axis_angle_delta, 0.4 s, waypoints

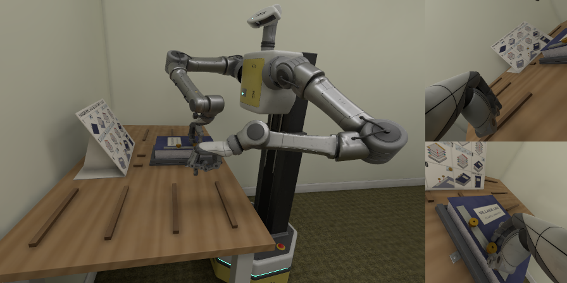R 394 26 848, -1 0 -100, 30 -95 -1, 33, tips 15 26 134, 26 75 135, 7 75 135, -11 44 71. L 469 365 863, 35 -13 -93, -87 32 -38, 0, tips 22 -47 87, 19 -52 134, 6 -47 80, -11 -43 72. Base. Camera 619 976 1180, -29 -90 -31, -95 29 6

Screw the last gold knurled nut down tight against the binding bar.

right position: 0.1 -0.2 0.0; rotation: 0.01 -0.01 1.00 27.4; gripper: 3.3; thumb: 0.0 0.0 0.0; index: 0.0 0.0 0.0; middle: 0.0 0.0 0.0; ring: 0.0 0.0 0.0
left position: 0.0 0.0 0.0; rotation: 1.00 0.03 0.09 0.1; thumb: 0.0 0.0 0.0; index: 0.0 0.0 0.0; middle: 0.0 0.1 0.1; ring: 0.0 0.0 0.0
